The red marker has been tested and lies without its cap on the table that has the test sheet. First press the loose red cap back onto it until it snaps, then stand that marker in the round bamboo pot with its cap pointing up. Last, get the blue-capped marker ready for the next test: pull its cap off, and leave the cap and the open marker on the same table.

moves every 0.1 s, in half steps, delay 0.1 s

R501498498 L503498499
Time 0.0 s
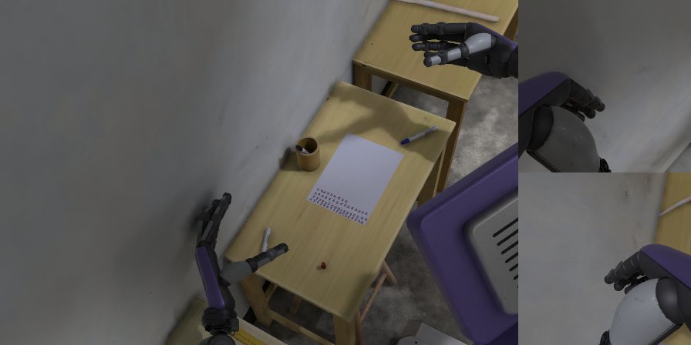C558 R575828550400499498498539592168t526482716i537682718m507683719r478684713l451681680e676911446 L449855431566507575572524435168t526518716i537318718m507317719r478316713l451319680e486903257

L501498498
Li502500500m501500500r500518502l500504502
Li503500500m502500500r501572489l503539511
Li504500500m503500500r503601448l510592492
Lm503500500r504580408l513602442
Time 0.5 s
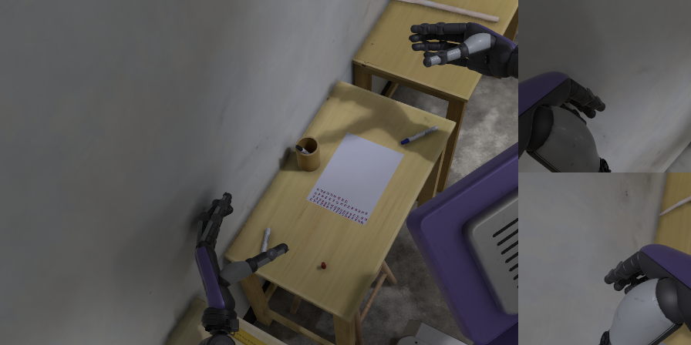C558 R575828550400499498498539592168t526482716i537682718m507683719r478684713l451681680e676911446 L449855431566507575572524435168t526518716i539318718m508317719r478351713l452334687e486903257

Lr504534429l508559422
R504498498 Lr501505469l502513443
L503498499l500499480
Lr500500496l502501495
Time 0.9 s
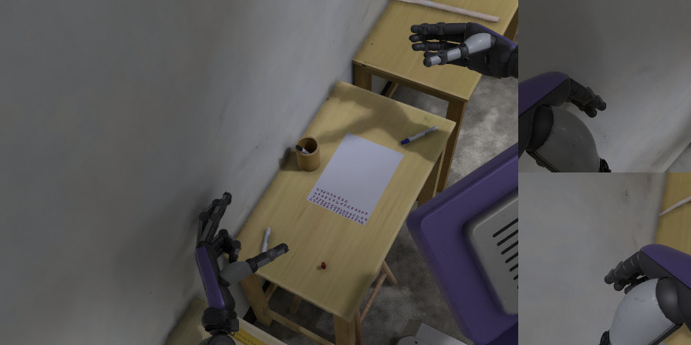C558 R575828550400499498498539592168t526482716i537682718m507683719r478684713l451681680e676911446 L449855431565507575572524435168t526519716i541318718m511317719r483431623l463433613e486903257

Ri499500500m500497500 Lr500500496l501500497
Ri496500500m500466497r500482502l500496502 Lr500500496
Ri493500499m501424474r501428488l503461511 Lr500500497l500499498
Ri492500499m503409433r503399448l510408492 Lr500499497l500499499
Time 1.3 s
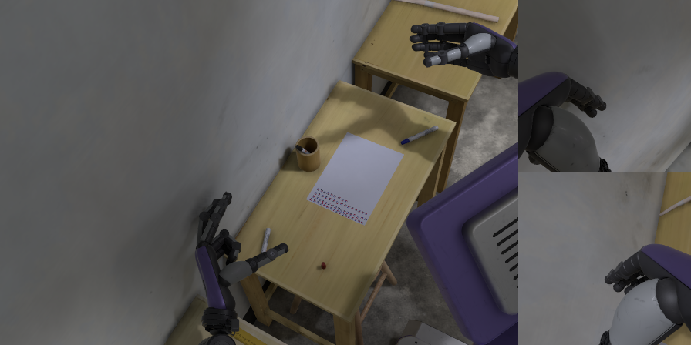C558 R575828549400499498498539592168t526482716i535682718m507670719r478678714l451679681e676911446 L449855431566507575572524435168t526519716i541318718m511317719r483431619l463433606e486903257

Ri494501499m503439428r504420408l513398442 Ll500499499
Rm503477453r504466430l508441422 Ll500499499
Ri499500500m501495483l502487443
Rm500499490l500501480
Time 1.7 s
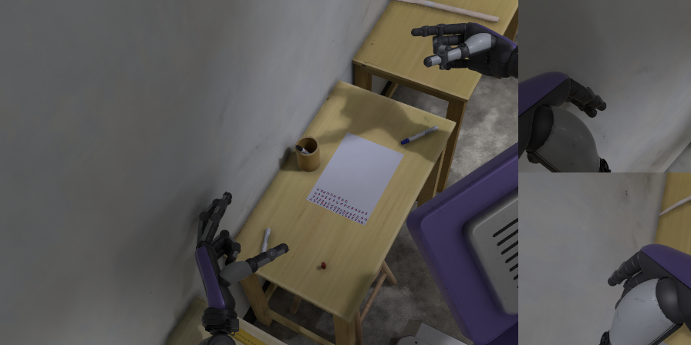C558 R575828549400499498498539592123t526481716i527683717m510577641r482569627l463565629e677911446 L449855431566507575572524435168t526519716i541318718m511317719r483430616l463432604e486903257

Rm500500492r500500496l501500496
Rr500500496l501500497
Rr500500496
Rr500500497l500501498
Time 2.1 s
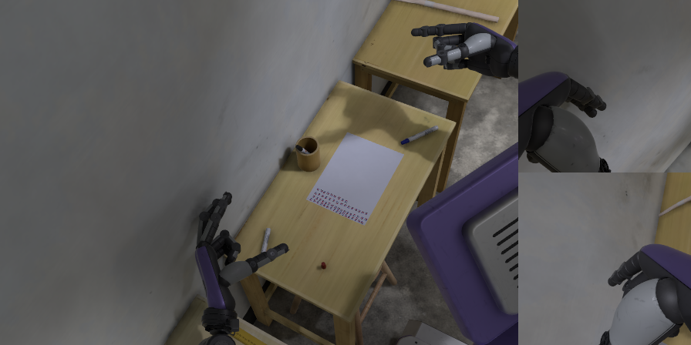C558 R575828549400499498498539592122t526481716i526683717m511576630r483569620l463567608e676911446 L449855431566507575572524435168t526519716i541318718m511317719r483430616l463432604e486903257

Rr500501498l500501498
Rr500501498
Rr500501498l500501499
R499500497t500503501i500490502 Lt500497501i500506501m500503500
R477512484510494495500t500511501i500481502r500501499 L499500497498500496500t500489502i500515501m500512500
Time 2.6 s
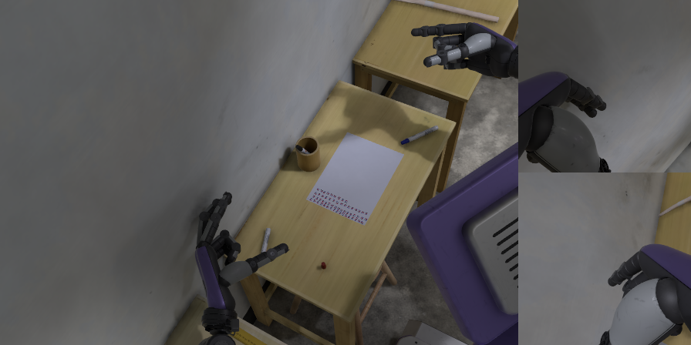C558 R575828549400499498498539592122t526481716i526682717m511576630r483570616l463568604e676911446 L449855431566507575572524435168t526519716i541318719m511317719r483430616l463432604e486903257

R452528468522486488500t500511501i500484501 L497504493496498491500t500488501i500514500m500512500
R432538458528482485500t500512500i500488500 L494506491496498488500t500488500i500511500m500512500
R426540452528480485500t500512500i500488500 L494508491497498486500t500490500i500512500m500512500
R424542452529480483500t500513500i500487500 L495506492497500486500t500488500i500512500m500512500
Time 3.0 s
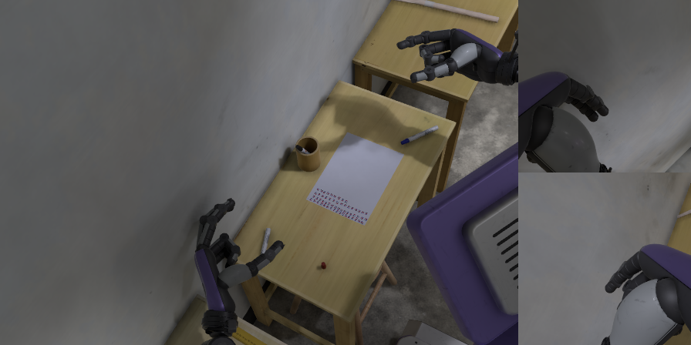C558 R563835542401510488491524597095t527497718i527660719m511576630r483570616l462569604e678912444 L448856430565504576574517435142t527503718i541337720m511333719r483430616l463432604e486903255

R424542452529480483500t500513500i500488500 L496508491497500486500t500488500i500511500m500512500
R423542450529480483500t500512500i500488500 L494508491495498485500t500489500i500512500m500512500
R422542444529480483500t500511500i500488500 L492510490495498485500t500489500i500512500m500512500
R422540440530480481500t500511500i500488500 L493508489495498485500t500490500i500512500m500512500
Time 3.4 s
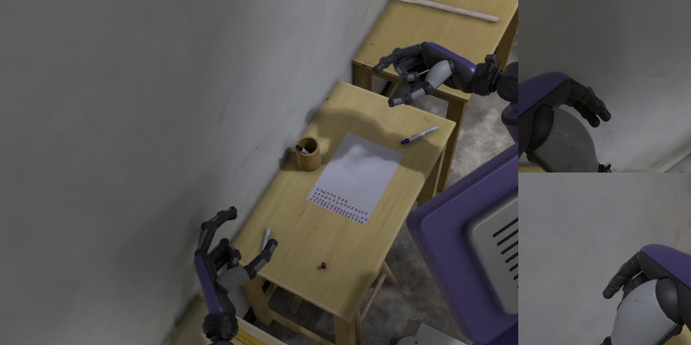C558 R546845531406526477477504597069t526514718i527642719m511576630r483570616l462569604e680911445 L446858428565499576576507436110t526488718i541354720m511350719r483430616l463432604e486903253

R421540437530482481500t500511500i500488495 L493510489493498484500t500490500i500512500m500512500
R422540435529482483500t500511500i500488488e474496534 L493510489493498481500t500490500i500512500m500512500
R422540433529480483500t500510500i502488480e470496538 L493512489493498481500t500490500i500512500m500512500
R423542431529480483500t500510494i502490485 L491514488493498481500t500490500i500512500m500512500
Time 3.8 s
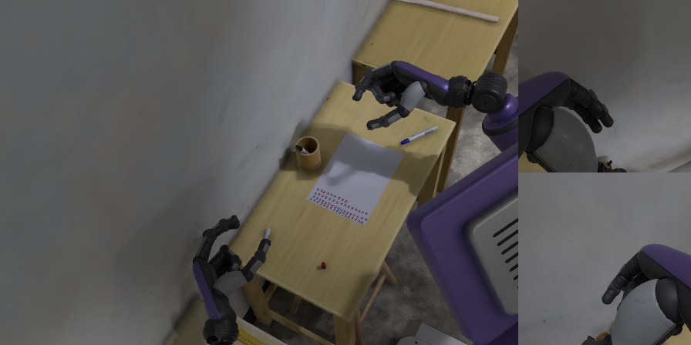C558 R531854519414542472464489593049t526526718i527626713m511576630r483570616l462569604e680909450 L444860427563495577577495437084t526476718i541368720m511364719r483430616l463432604e486903249

R424540429529480483500t500510488i502490493 L491512488494498480500t500490500i500512500m500512500
R425540427529480483500t501510484i500496499 L491512488494500480500t500490500i500511500m500512500
R425540427531478484500t502510484i501494499 L491512488494500480500t500489500i500506500m500511500
R424540429531478484500t502510490 L491512488492498479500t500489500i500503500m500505500
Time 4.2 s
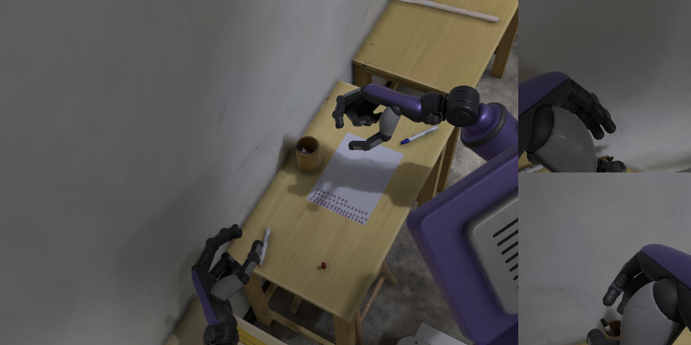C558 R513866503427562471446474580026t528543702i529614698m511576630r483570616l462569604e676907458 L441863424560488579576478439052t527462718i541386720m511382719r483430616l463432604e486903245

R424540429531480484500t501508496i500497500 L491514488492498479500t500499500m500501500
R423538431529480483500t501506499 L491512488494498480500t500495499i500503499m500504499r500500498l501500499
R422540433531478484500t499497503i500496499m500500499r500500499l501500499 L491512488493498481500t500497500i501500500m500501500r500500499l501500500
R421540434531478484500t499493502i500499500m500500501r499500500l501500500e409490537 L491510488493500481500t500495500i500499500
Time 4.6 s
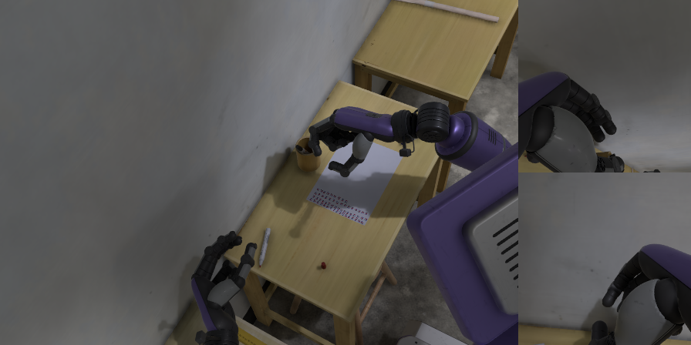C558 R497876489441577476430466563016t529552696i530611698m511576630r483570616l463569604e665905468 L439866421556483581572462442040t527454717i541388719m511388719r483430615l463432604e485902242

R421540434530478486500t500503499m500500501r499500500e402492529 L493510489493500481500t500499500i500499500m501500500
R419540433530478486500 L493512489494500482500t500492498i499504499m500504499r500499497l500499498
R420542432528478485500m500501500 L493512489494498482500t500498500i500501500m500501500r500499500l500500501
R420540431527478486500r501500500 L495508490494498482500t500494499i500502499m500502499r500500498l500500498
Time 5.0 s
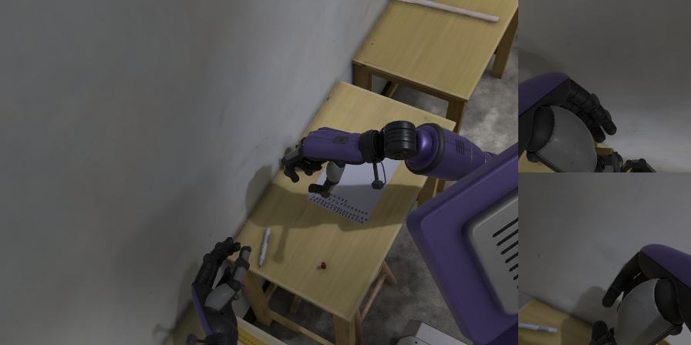C558 R480887476456589487417465543014t529553696i530611698m511576630r482570615l463569604e646902476 L436869419552479583566449445032t527448717i541389719m511389719r483429614l463431603e485901239

R418540430529478487500 L495506490495500485500t499502501i500497501m500497501r500500502l500500501
R422546433529478487500 L495508490494500487500
R424552436526478488500 L494508491494500487500
R438566452520484491500 L495506492496500488500t500501500
